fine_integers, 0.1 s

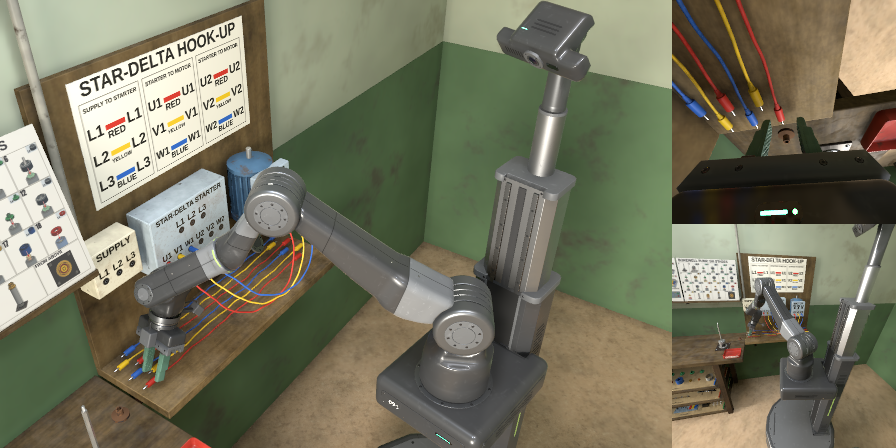R 460 -535 782, 39 2 -92, -5 100 0, 36. Base. Camera 939 465 1903, -60 -56 -57, -68 73 0
45989,-53471,78231,-674,27401,172,3565,0,0,0

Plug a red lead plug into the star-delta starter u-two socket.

45983,-53465,77633,-432,27413,137,3565,1,-6,0
